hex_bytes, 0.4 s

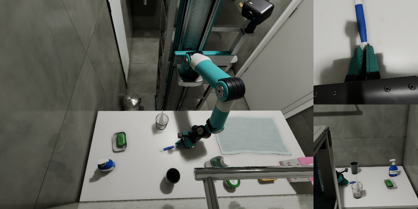R 179 894 237, -63 75 -19, -28 0 96, 7. Camera 915, 4 86 51, 100 -4 0

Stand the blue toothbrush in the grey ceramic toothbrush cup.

86E7FD7817FC7D9823F1A
